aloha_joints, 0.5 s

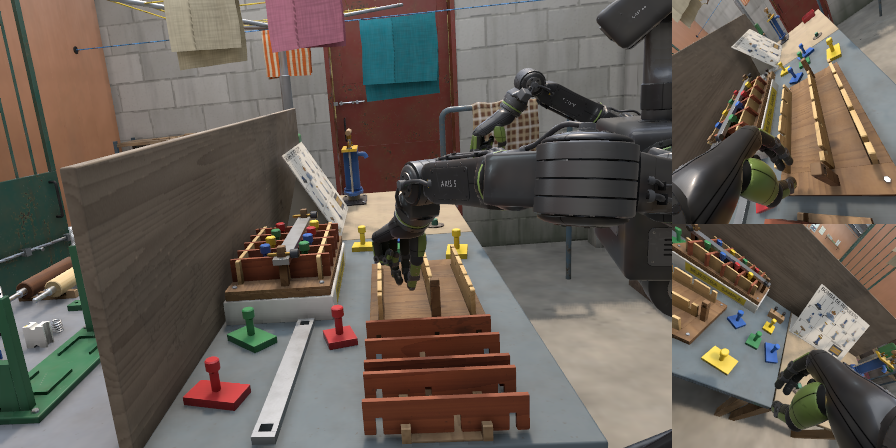R joints 98 109 -62 122 -82 85 -164, 301 -452 214, 0 0 -100, 100 0 0, 15, tips 15 32 124, 24 62 126, 6 62 126, -10 40 66, -22 39 60. L joints 114 57 -113 117 99 -43 0, 446 144 103, 4 -3 -100, -56 83 -5, 15, tips 15 -32 124, 23 -62 126, 6 -62 125, -10 -40 66, -21 -39 60. Torso joints 281. Base. Camera 304 1047 436, 27 -93 -24, -96 -26 -9
[1.990, 0.999, -1.970, 2.035, 1.732, -0.742, 0.006, 0.15, 0.015, -0.032, 0.124, 0.023, -0.062, 0.126, 0.006, -0.062, 0.125, -0.010, -0.040, 0.066, -0.021, -0.039, 0.060, 1.705, 1.900, -1.090, 2.137, -1.439, 1.479, -2.869, 0.16, 0.015, 0.032, 0.124, 0.024, 0.062, 0.126, 0.006, 0.062, 0.126, -0.010, 0.040, 0.066, -0.022, 0.039, 0.060, 0.281, 0.000, 0.000, 0.000]

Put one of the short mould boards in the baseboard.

[1.773, 1.155, -1.775, 1.920, 2.105, -0.978, -0.777, 0.15, 0.015, -0.032, 0.124, 0.023, -0.062, 0.126, 0.006, -0.062, 0.125, -0.010, -0.040, 0.065, -0.021, -0.039, 0.060, 1.705, 1.899, -1.090, 2.138, -1.440, 1.480, -2.869, 0.16, 0.015, 0.032, 0.124, 0.024, 0.062, 0.126, 0.006, 0.062, 0.126, -0.010, 0.041, 0.066, -0.021, 0.039, 0.060, 0.281, 0.000, 0.000, 0.000]
